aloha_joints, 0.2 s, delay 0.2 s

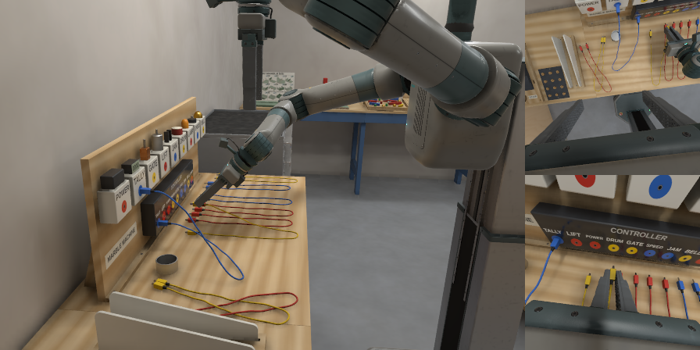R joints 71 28 -97 102 23 -73 89, 731 -95 85, 71 0 -71, 0 -100 0, 12. L joints 116 44 -88 107 -66 103 -114, 531 228 457, 0 0 -100, 0 -100 0, 128. Torso joints 786. Base. Camera 439 1114 583, 8 -95 -31, -100 -8 1
[2.026, 0.765, -1.537, 1.867, -1.149, 1.800, -1.985, 1.00, 1.237, 0.482, -1.689, 1.777, 0.409, -1.271, 1.561, 0.09, 0.786, 0.000, 0.000, 0.000]

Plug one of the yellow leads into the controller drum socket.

[2.025, 0.765, -1.537, 1.866, -1.150, 1.800, -1.985, 1.00, 1.245, 0.438, -1.669, 1.635, 0.447, -1.190, 1.496, 0.00, 0.786, 0.000, 0.000, 0.000]
